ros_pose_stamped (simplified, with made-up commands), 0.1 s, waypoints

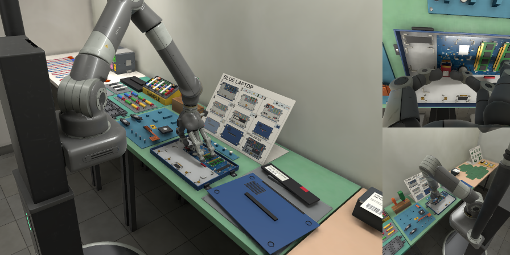R 501 21 26, 1 -3 -100, 3 -100 3, 14, tips 0 -20 158, 30 121 159, 0 17 160, -30 122 159. Base. Camera -224 -868 737, 56 68 -47, 79 -61 5
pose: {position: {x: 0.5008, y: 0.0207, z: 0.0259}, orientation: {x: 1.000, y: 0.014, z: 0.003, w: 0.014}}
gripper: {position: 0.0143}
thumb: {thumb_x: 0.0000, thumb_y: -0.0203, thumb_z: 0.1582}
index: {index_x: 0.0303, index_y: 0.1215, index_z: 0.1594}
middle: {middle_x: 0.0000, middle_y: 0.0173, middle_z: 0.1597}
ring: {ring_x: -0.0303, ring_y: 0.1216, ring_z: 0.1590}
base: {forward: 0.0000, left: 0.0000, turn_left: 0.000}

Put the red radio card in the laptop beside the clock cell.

pose: {position: {x: 0.5008, y: 0.0207, z: 0.0139}, orientation: {x: 1.000, y: 0.012, z: 0.003, w: 0.011}}
gripper: {position: 0.0000}
thumb: {thumb_x: 0.0000, thumb_y: -0.0154, thumb_z: 0.1560}
index: {index_x: 0.0303, index_y: 0.1229, index_z: 0.1580}
middle: {middle_x: 0.0000, middle_y: 0.0100, middle_z: 0.1560}
ring: {ring_x: -0.0303, ring_y: 0.1219, ring_z: 0.1588}
